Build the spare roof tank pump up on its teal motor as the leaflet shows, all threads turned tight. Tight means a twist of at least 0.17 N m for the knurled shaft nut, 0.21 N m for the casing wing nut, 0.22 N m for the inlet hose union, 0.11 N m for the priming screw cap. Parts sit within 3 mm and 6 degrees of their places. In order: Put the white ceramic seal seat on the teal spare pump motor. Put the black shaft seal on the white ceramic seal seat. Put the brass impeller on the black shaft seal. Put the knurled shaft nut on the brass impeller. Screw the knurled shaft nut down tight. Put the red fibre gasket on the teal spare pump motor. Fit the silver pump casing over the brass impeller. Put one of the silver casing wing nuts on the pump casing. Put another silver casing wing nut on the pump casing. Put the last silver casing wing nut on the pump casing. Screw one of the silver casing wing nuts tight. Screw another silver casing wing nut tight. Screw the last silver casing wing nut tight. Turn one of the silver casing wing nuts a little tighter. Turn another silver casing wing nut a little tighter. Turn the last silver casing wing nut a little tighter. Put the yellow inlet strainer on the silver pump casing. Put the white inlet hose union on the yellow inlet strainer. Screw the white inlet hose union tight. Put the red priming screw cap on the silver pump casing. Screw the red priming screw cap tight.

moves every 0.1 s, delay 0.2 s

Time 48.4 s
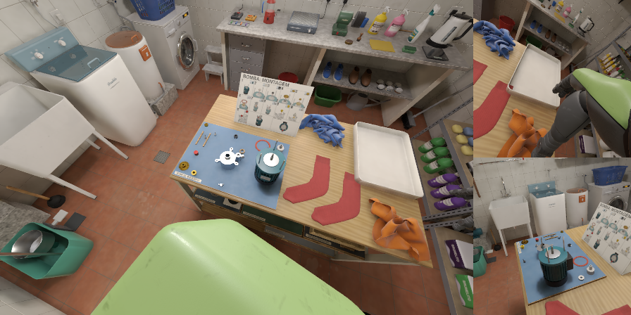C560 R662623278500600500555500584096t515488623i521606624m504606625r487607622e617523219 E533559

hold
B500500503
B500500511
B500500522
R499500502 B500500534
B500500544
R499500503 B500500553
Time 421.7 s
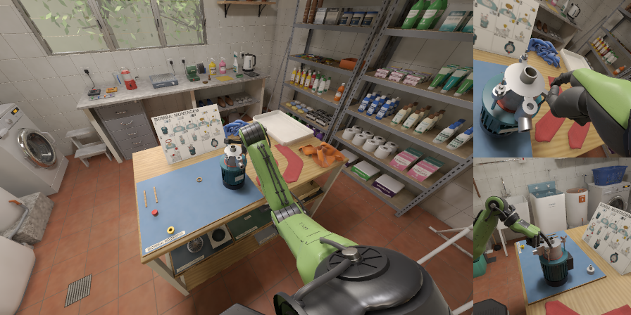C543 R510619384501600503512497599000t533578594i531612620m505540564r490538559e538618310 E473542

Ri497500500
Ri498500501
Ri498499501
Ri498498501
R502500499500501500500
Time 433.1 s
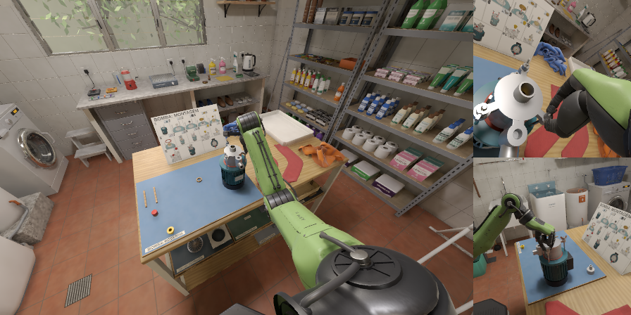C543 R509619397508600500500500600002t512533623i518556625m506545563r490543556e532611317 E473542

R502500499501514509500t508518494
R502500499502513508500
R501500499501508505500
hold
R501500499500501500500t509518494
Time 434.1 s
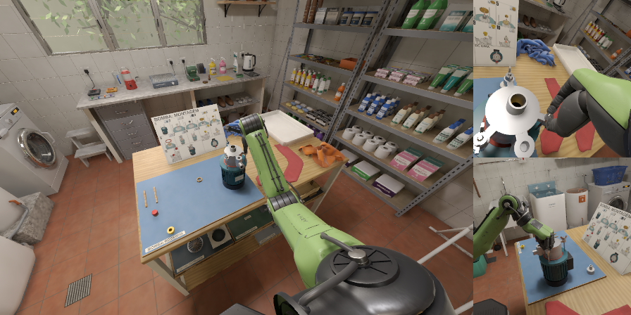C543 R509619397490599503528500596002t512534623i517557625m506545562r490543556e535612316 E473542

R501500499501507505500
R502500499503510507500
R502500499503511508500
R501500498504511509500
R501500498504511509500
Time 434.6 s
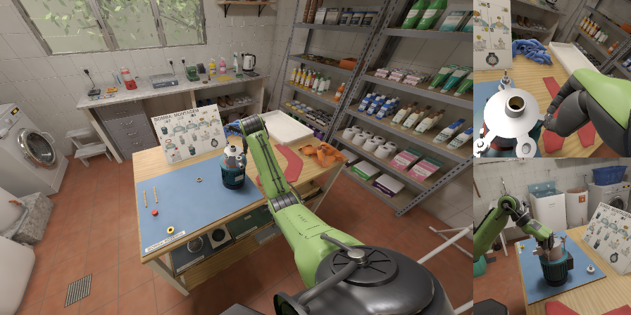C543 R509619397484599506536500593002t513534624i517557625m506545562r490543556e536613315 E473542

R501500499503509507500
R500500499
R500500499501501501500t511518494
hold
hold
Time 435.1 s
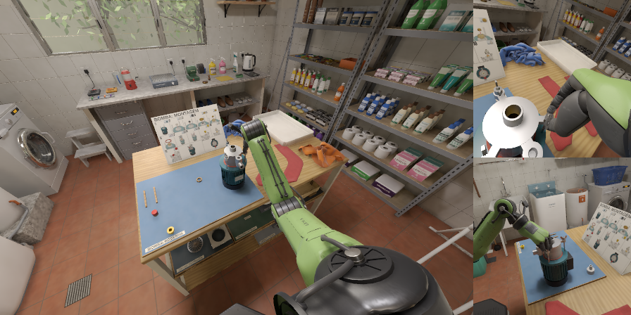C543 R509619397474595515550500587002t513534624i517557625m506545562r490543556e538615313 E473542

R500500499502505505500
R500500498505509509500
R501501498506509509500
R501501498505507508500
R500500499505506507500
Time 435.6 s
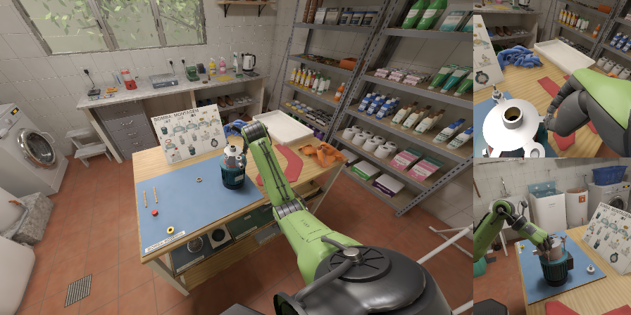C543 R509619396469593521555500583002t514534624i517557625m506545562r490543556e540617311 E473542

R500500499505505506500
R500500499503503504500
hold
hold
hold
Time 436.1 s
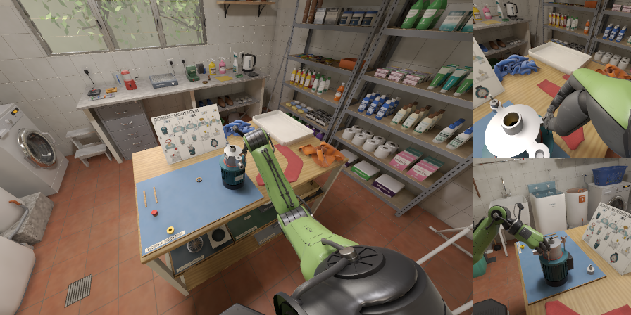C543 R509619396461587531563500578001t515535624i516557625m506545562r490543556e543620308 E473542

R499500500500500500500
hold
hold
hold
Rt505510497i501490497
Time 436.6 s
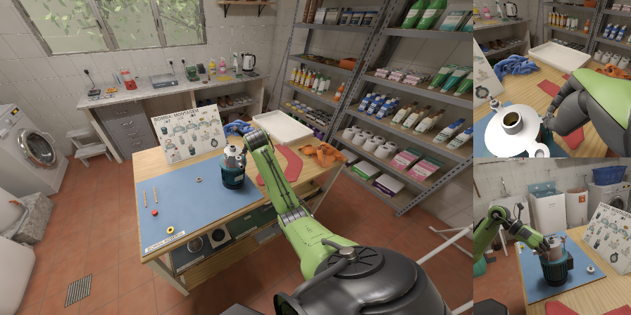C543 R509620396461587531563500578001t515535624i516557625m507545562r490543556e543620308 E473542

Rt501502500i500498500
Rt500499500i500501500
Rt501497500i500502500
Rt502496500i500503499
Rt502493500i500506499m500500502r500499501
Rt502487501i499512500r500499505
Rt501487500i499510500m500499507r500499505
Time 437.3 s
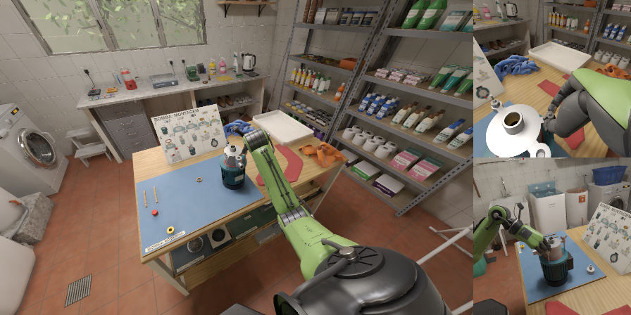C543 R509619396461587531563500578007t514532624i516561625m507545563r490543556e543620308 E473542

Rt500494500i499505500m500500506r500499506
Rt499500500i500501500m500500506r500499505
Rm500500505r500499504
Rm500499504
Rt500501500m500500502
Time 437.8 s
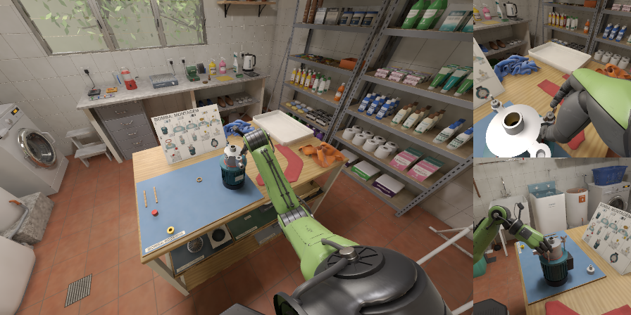C543 R509619396461587531563500578023t515521624i515572625m507544571r490540564e543620308 E473542

Rm500500501
hold
R500496500t500501500i500499500
R500485500t501507499i501494499m500500499r500500499
R500480501498500498500t500502500i500499500m500500501r500500501
R500487501496497495500t501507499i501493499m500500499r500500499
R499495501495494493500t499497501i499502501m500500501r500500501
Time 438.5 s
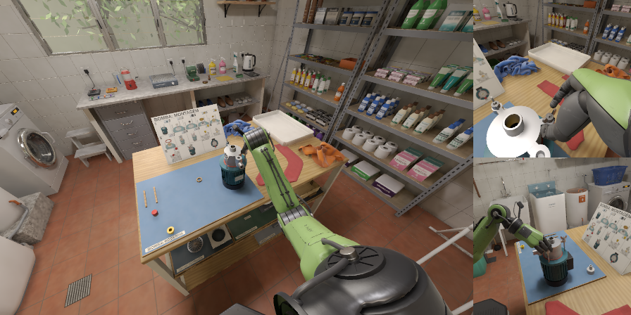C543 R510617396462587531563500578019t515523624i515570625m507544574r490540565e543619309 E473542

R499497502494492491500t500497501
R500497502493490490500
R500497502493489490500t500498500
R499497501494489490500
R499497501495488490500
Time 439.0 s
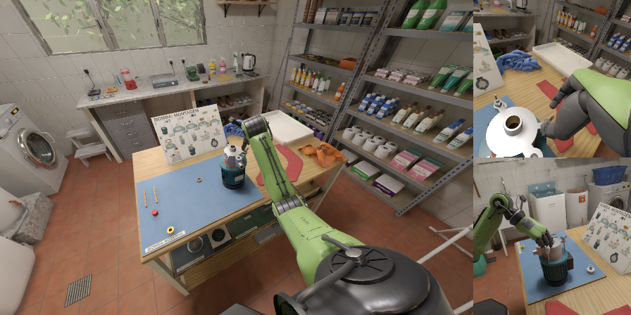C543 R510613397471594519554500584018t515524625i515570626m507544574r490540566e539613315 E473542

R499497501496488491500
R500497501496488491500
R500497501497488491500
R499497501498487491500
R499497500498487491500
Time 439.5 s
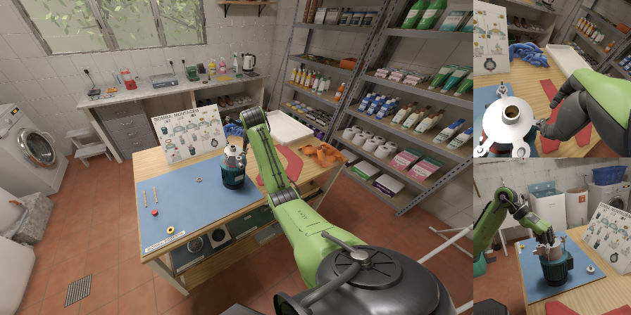C543 R510612397487599505534500594020t515523624i515571626m507544574r490540566e535609319 E473542

R499497500498489492500
R499498500499492495500
R499499500500496498500
hold
R500500500500500500500
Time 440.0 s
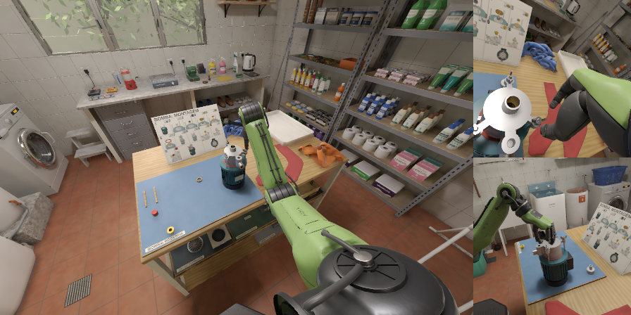C543 R510610397501600500513500599020t515523624i515571626m507544574r490540566e533607320 E473542

hold
R498496501500499500500
R494488504500497500500
R485483510500494500500
R473483519500490501500
R464489525500488501500
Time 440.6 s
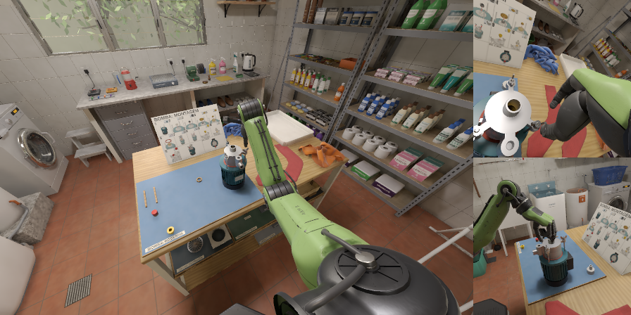C543 R509607398501600500509500600020t515523624i515571626m507544574r490540566e532605322 E473542

R460502527500487501500
R464513524501489500500
R476517516501493501500
R487515509501497501500
R495509503
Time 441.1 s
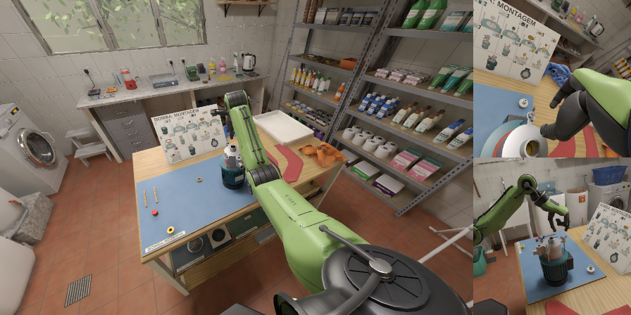C543 R491607410501600499489501599020t515523624i515571626m507544574r490540566e519594327 E473542

hold
hold
hold
hold
R499501500500495497500
R499501500501491494500
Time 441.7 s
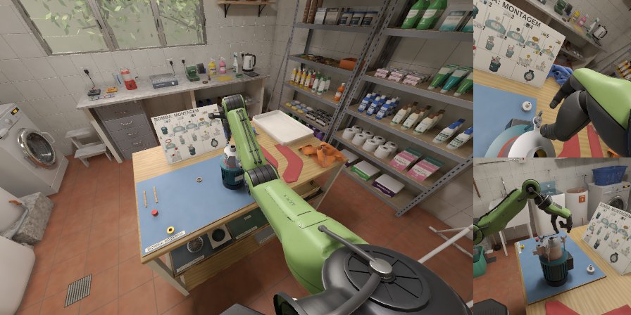C543 R489610412500600500488500599020t515523624i515571626m507544574r490540566e517594327 E473542

R498501500502488492500
R497502499502486491500
R497503499503485490500
R498503499504485490500
R498503498504485490500
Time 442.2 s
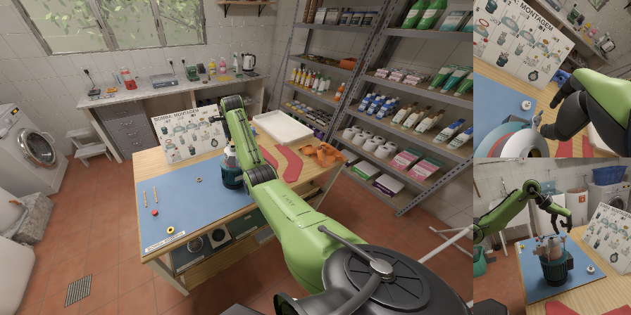C543 R488611412511599503471500596020t515523624i515571626m507544574r490540566e516594327 E473542

R497502498505486491500
R497502498506486491500
R498503498506486491500
R498503498506486491500
R498503497507486491500
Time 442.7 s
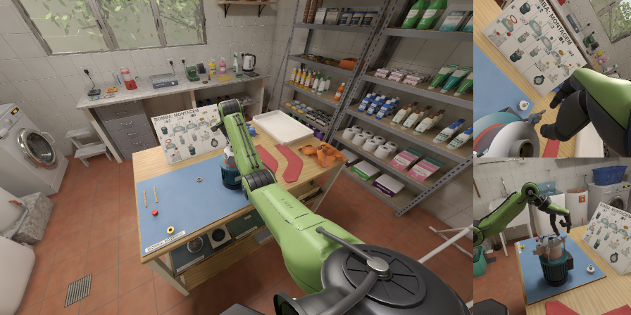C543 R488612412526595517446500584020t515523624i515571626m507544574r490540566e515597324 E473542

R498503497508487491500
R498503498509488491500
R499503498508489492500
R499504498507491494500
R499508499504495497500
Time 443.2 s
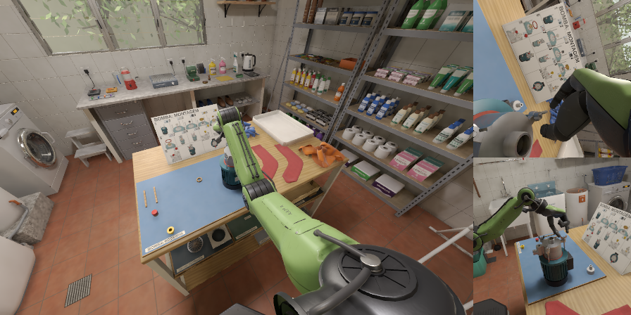C543 R487613411534586538426500568020t515523624i515571626m507544574r490540566e516604320 E473542

R500513500
R500513500500500500500
R500508500
R500503500
hold
